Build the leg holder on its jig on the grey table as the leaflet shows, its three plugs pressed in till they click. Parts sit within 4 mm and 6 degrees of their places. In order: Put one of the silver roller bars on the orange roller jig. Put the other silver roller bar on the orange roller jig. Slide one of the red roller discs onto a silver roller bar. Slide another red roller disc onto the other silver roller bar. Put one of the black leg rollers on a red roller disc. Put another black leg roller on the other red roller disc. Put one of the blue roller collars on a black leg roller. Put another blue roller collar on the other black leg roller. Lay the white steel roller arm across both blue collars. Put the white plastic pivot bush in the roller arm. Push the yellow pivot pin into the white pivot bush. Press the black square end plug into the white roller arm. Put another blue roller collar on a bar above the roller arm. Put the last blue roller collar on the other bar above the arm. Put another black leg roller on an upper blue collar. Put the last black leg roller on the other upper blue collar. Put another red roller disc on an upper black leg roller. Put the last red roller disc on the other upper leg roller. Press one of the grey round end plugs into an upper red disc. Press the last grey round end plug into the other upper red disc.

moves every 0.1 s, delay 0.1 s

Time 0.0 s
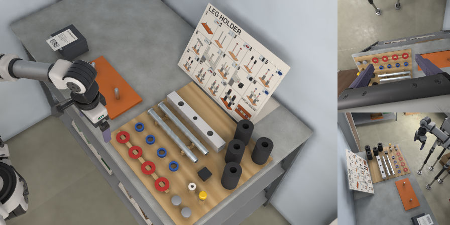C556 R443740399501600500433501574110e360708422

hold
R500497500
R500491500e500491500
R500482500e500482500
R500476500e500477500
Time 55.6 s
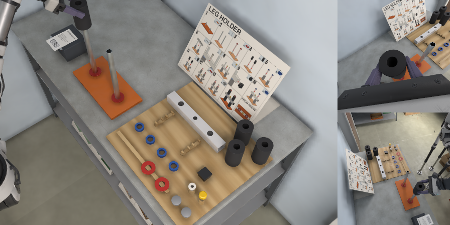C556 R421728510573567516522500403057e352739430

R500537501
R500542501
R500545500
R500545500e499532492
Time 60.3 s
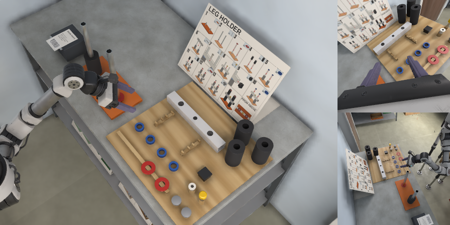C556 R472769440574567507510500400071e361786415

R549499474
R550499475500502500500
R551499476500502500500
R551500477500502500500
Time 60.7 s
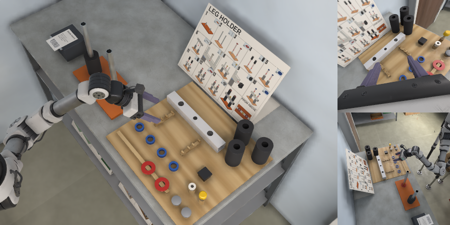C556 R493769429574567505506500400071e376781422

R551501478500502499500
R552501479500502499500
R552501481500502500500
R552502482500502500500
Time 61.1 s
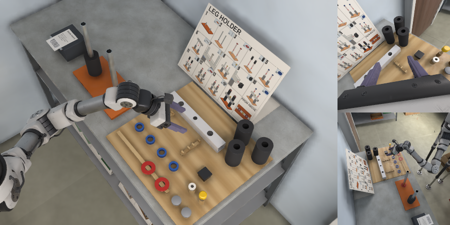C556 R515769420574567502503500400071e395776424

R553503482500502499500
R553504483501502499500
R553506484501502500500
R552508485500502500500
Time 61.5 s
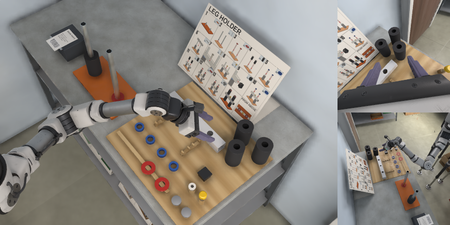C556 R538771413574567500500500400071e414770423

R549512487500502499500
R543515490500502499500
R529518494
R515517497500501500500
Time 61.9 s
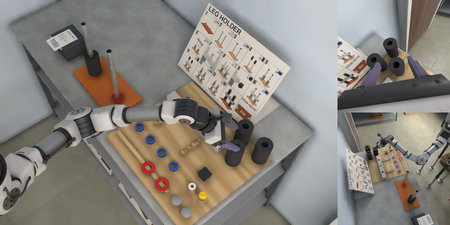C556 R556777407574567498497500400071e427767417

R505511500
R501504501
hold
hold
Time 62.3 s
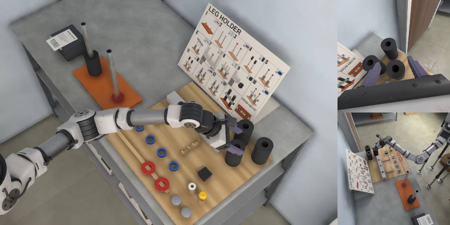C556 R557780407574567497496500400071e428767416

R500510501
R500520502
R500527502
R500526501500500499500
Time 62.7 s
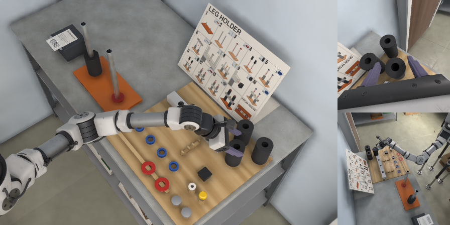C556 R557787408574567497496500400071e427771415

R500525500
R500521501
R500513501
R500504500
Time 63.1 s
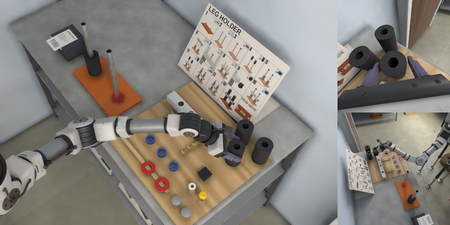C556 R557795408575566497496500400071e425775414

hold
R500500500500500500477
R500500500
hold
hold
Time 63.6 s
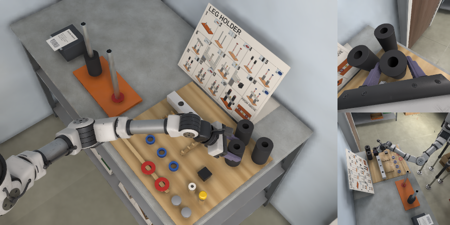C556 R557795408575566497496500400058e425775414

hold
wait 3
R499487501
R497473502
R490461506e498487509
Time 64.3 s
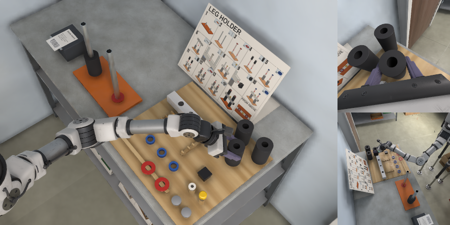C556 R557792408575566497496500400057e425773415

R481457511e492487512
R474457517
R469460521
R465464523
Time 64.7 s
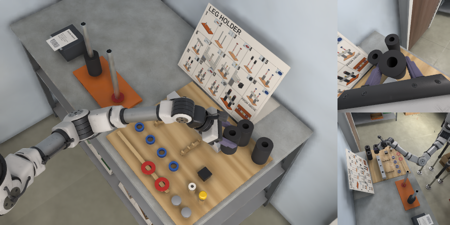C556 R548774414575566498497500400058e419768421

R463467525
R462470526
R462471527
R461472528
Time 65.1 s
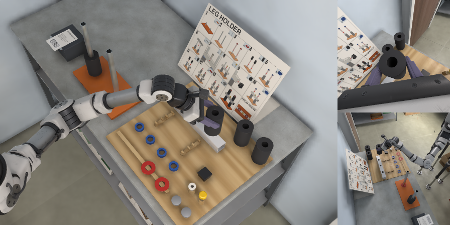C556 R533760424575566498497500400057e408764427

R460473528
R460474528
R460474528500500501500e476492507
R460475528
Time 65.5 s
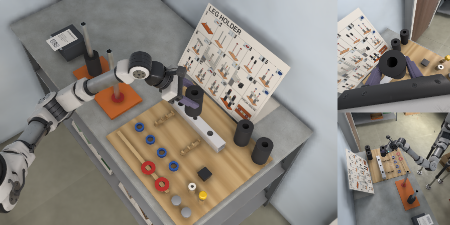C556 R515749436575566498497500400057e396760431

R460475527
R459475527
R459475527
R459476527
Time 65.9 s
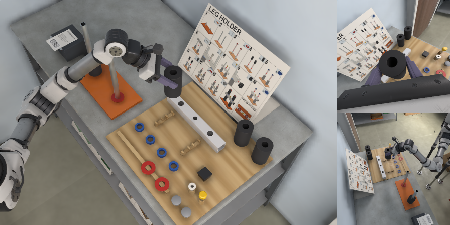C556 R498738448574567498497500400057e386756433

R458476526
R458477526
R457477526e481490501
R456478526
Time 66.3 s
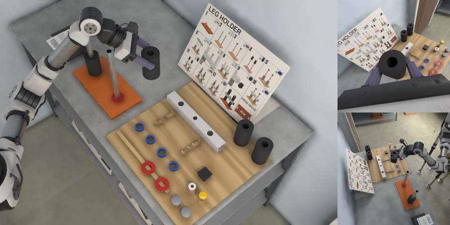C556 R480728459574567498497500400057e376751434

R456480525
R455482525
R455485524
R459492521
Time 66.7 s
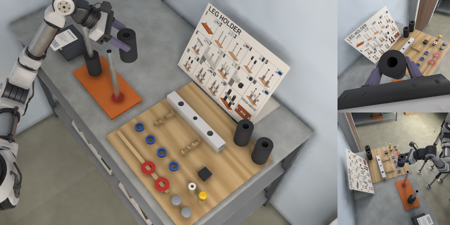C556 R461720470575567497497500400057e367746434

R466500517
R478509511
R489513506
R496510502
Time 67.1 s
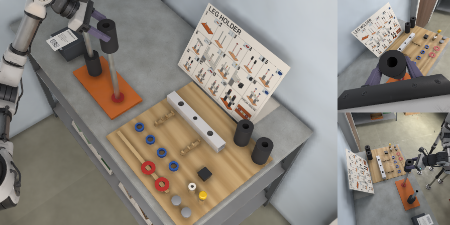C556 R448721476575567497497500400057e362748432

hold
hold
hold
hold
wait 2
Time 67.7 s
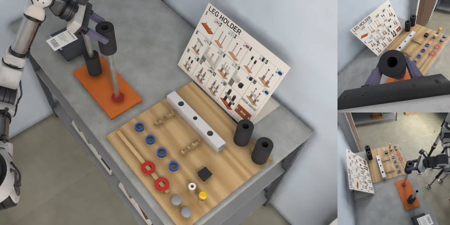C556 R448723476574567498497500400057e362748432

R500502500501500499500
R500504500
R500505500500500500500
R500504500
R500504500
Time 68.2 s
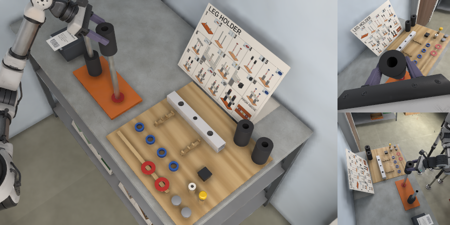C556 R448724476575566498497500400057e361750431

R500505500
R500505500
R500505500
hold
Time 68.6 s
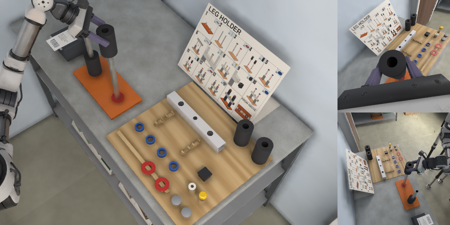C556 R448726476575566498497501400057e361752431

hold
hold
R500512500
R500525500e499521494
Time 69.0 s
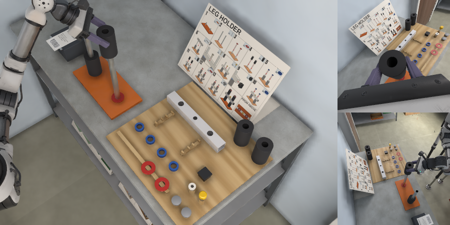C556 R448727476575566498497501400057e361753431

R500536500e498530491
R500541500
R499545500
R499545500
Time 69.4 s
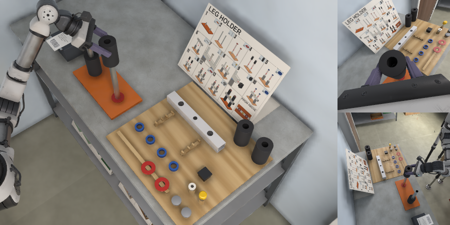C556 R448743476575566498497501400057e359766426

R500545500
R500545500
R500546500
R500545500
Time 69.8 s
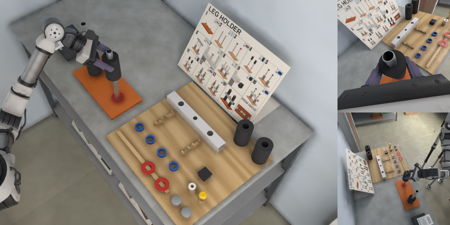C556 R448763476575566498497501400057e358778420

R500545500
R500544500
R499541500e504523483
R499536500499500500500
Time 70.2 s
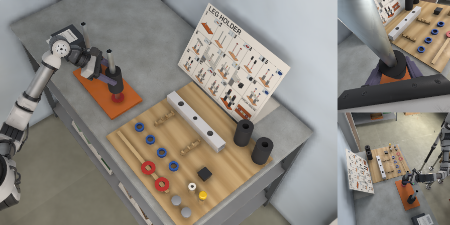C556 R448782476575566498497501400057e359788413

R500526500
R500516500
R500507500500500500500
hold
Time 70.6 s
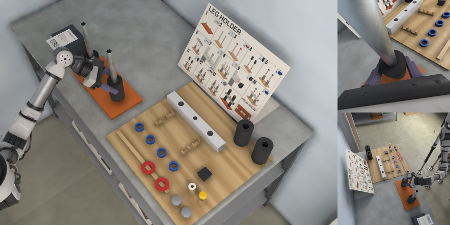C556 R448792476575566497497500400057e360792410

hold
hold
R500500500500500500514
hold
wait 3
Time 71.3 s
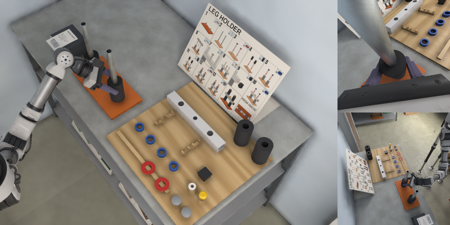C556 R448792476575566497497500400070e360792410

hold
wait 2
R489495500
R478490500
R473487498500499500500
